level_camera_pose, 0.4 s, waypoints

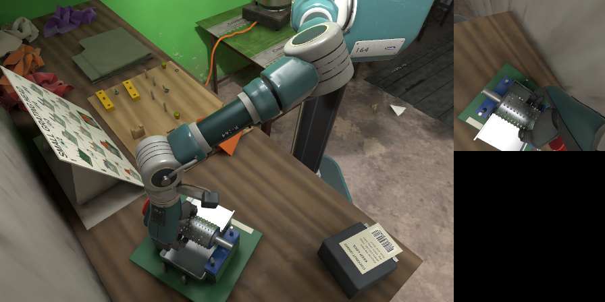R -98 636 320, 28 86 43, -43 51 -75, 48, tips 13 15 124, 23 78 125, 6 79 125, -10 43 56, -22 41 51. Base. Camera 1556, -1 77 64, 100 2 0
R476659330528586543457551425048t500500500i500500500m500500500r500500500l500500500 B500500500

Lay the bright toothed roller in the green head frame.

R476660330528586543457551425034t503535490i498481496m500480494
